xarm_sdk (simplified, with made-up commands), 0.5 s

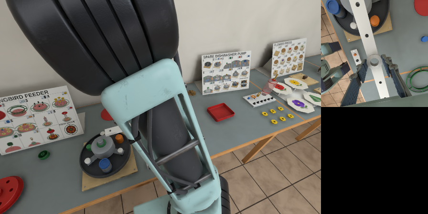R 420 68 217, 0 -1 -100, 100 3 -1, 45. Base. Camera -3 110 727, 67 -22 -71, -31 -95 0
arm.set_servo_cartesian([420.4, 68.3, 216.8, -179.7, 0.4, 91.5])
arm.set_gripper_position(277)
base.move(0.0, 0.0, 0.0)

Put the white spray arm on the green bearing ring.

arm.set_servo_cartesian([420.5, 68.3, 217.0, -179.7, 0.4, 91.5])
arm.set_gripper_position(218)
base.move(4.9, 38.4, 0.0)
